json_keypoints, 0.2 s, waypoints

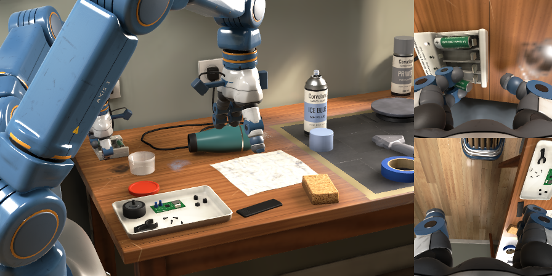R 447 20 295, 0 0 -100, 0 100 0, 115, tips 0 -72 116, 15 70 117, -15 70 117. L 322 709 34, 7 17 -98, 2 -99 -17, 50, tips 0 37 109, 16 -37 110, -15 -36 110. Camera 5 -1050 712, 31 88 -35, 94 -34 -3
{"right": {"points": [446.9, 19.6, 415.2, 446.9, -47.7, 295.2, 446.8, 86.9, 295.2], "thumb": [0.0, -71.6, 115.8], "index": [15.3, 70.4, 117.4], "middle": [-15.3, 70.4, 117.4]}, "left": {"points": [313.6, 688.6, 152.2, 323.1, 674.6, 28.2, 321.8, 744.0, 40.3], "thumb": [0.0, 36.8, 108.8], "index": [15.5, -36.6, 110.1], "middle": [-15.2, -35.9, 110.0]}}

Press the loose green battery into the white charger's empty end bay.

{"right": {"points": [447.1, 19.4, 415.3, 447.0, -48.0, 295.3, 447.0, 86.6, 295.3]}, "left": {"points": [313.4, 688.7, 145.8, 323.4, 674.8, 21.9, 322.1, 743.8, 33.9], "thumb": [0.0, 36.3, 108.0], "index": [11.6, -35.6, 110.0], "middle": [-12.4, -35.8, 110.7]}}
